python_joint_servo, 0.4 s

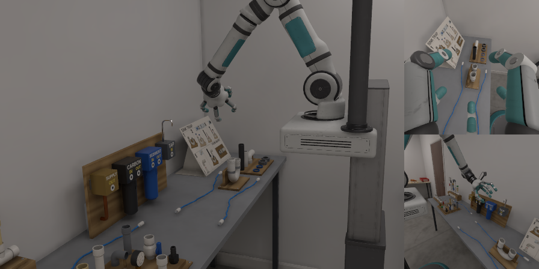R joints 1 19 124 -77 59 -80, 523 -220 443, 13 -84 -53, -66 32 -68, 111, tips 0 -68 147, 59 -19 147, 36 50 147, -36 50 147, -59 -19 147. Torso joints 937. Base. Camera -102 1436 711, 39 -90 -22, -92 -39 -4
arm.servo_j([0.025, 0.335, 2.157, -1.342, 1.030, -1.402])
arm.gripper.move(0.111)
arm.move_thumb(0.000, -0.068, 0.147)
arm.move_index(0.059, -0.019, 0.147)
arm.move_middle(0.036, 0.050, 0.147)
arm.move_ring(-0.036, 0.050, 0.147)
arm.move_little(-0.059, -0.019, 0.147)
torso.move(0.937)
base.move(0.000, 0.000, 0.000)

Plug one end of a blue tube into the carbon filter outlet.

arm.servo_j([0.022, 0.527, 1.943, -1.009, 0.952, -1.150])
arm.gripper.move(0.080)
arm.move_thumb(0.000, -0.054, 0.147)
arm.move_index(0.041, -0.013, 0.147)
arm.move_middle(0.025, 0.035, 0.147)
arm.move_ring(-0.025, 0.035, 0.147)
arm.move_little(-0.041, -0.013, 0.147)
